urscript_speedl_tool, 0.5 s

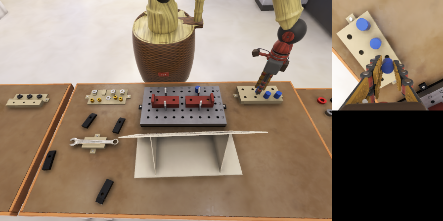R 416 619 567, 1 100 -1, -52 0 -85, 24. Base. Camera 709, -3 81 59, 100 4 0

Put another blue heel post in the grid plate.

speedl(in_tool([-0.148, 0.069, -0.130, 0.01, -0.01, 0.11]), a=5)
rq_move(218)
set_base([0.000, 0.000, 0.000])
